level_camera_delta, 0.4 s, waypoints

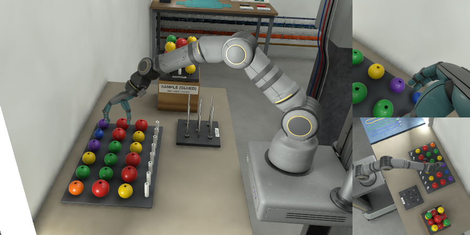R -177 613 953, -1 97 -23, -99 2 12, 61, tips 13 3 105, 18 76 106, 3 76 105. Base. Camera 747, 2 53 85, 100 -4 0

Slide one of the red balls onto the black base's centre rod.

R487547562486502504501t500500500m500500500 B500500500
